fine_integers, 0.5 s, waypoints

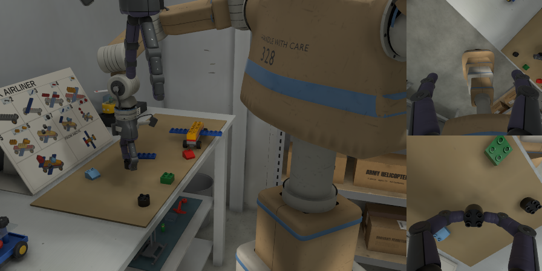R 349 -349 858, 0 0 -100, -1 100 0, 26, tips 0 -22 129, 0 20 129. L 407 45 1195, 0 0 -100, 0 -100 0, 126, tips 0 75 146, 0 -74 147. Base. Camera 564 601 1326, -39 -84 -36, -91 42 0
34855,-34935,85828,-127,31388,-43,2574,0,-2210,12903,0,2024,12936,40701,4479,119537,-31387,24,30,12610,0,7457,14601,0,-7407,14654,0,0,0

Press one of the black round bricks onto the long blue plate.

19794,-47848,88046,4615,31233,-10,1121,0,-636,12016,0,-430,11434,40714,4519,119551,-31393,20,27,12610,0,7457,14601,0,-7407,14654,14,12,1
